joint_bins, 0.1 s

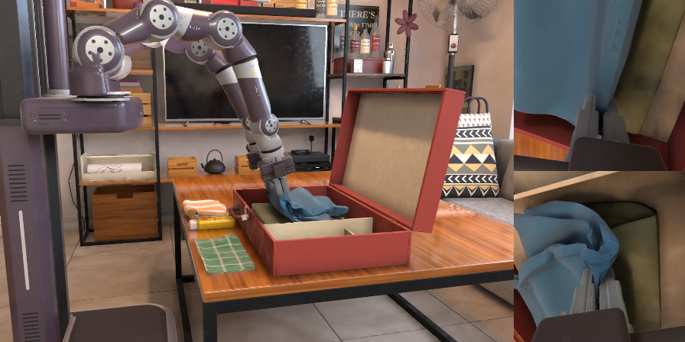R joints -11 60 23 77 -7 3 111, 544 -98 117, 29 5 -96, -96 7 -29, 7. L joints -13 53 43 55 -1 12 -79, 550 76 114, 27 -6 -96, -96 4 -27, 8. Torso joints 639. Base. Camera 171 -1273 423, 24 95 -18, 97 -24 0

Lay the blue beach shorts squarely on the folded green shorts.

127 129 130 126 125 130 131 14 127 130 129 128 124 127 132 13 128 128 128 128
